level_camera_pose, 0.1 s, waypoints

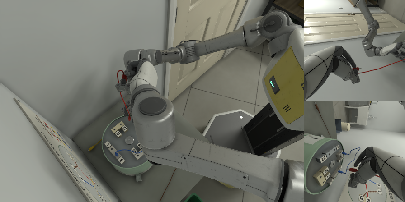R -108 807 324, -57 52 -64, 75 0 -67, 13, tips 16 30 122, 18 71 124, 7 47 80, -11 43 71. L -86 508 324, -72 55 43, -51 0 -86, 0, tips 18 -38 122, 20 -61 124, 7 -48 72, -11 -45 64. Base. Camera 1820, -2 90 45, 100 2 0
R473702331443552436575500433013t500500500i500500500m500500500r500500500 L478627331428555543449500414000t500500500i500500500m500500500r500500500 B500500500

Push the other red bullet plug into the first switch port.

R473702331443552437574500433005t501505500i500493500r501500500 Lt499496499i500504499r500499499
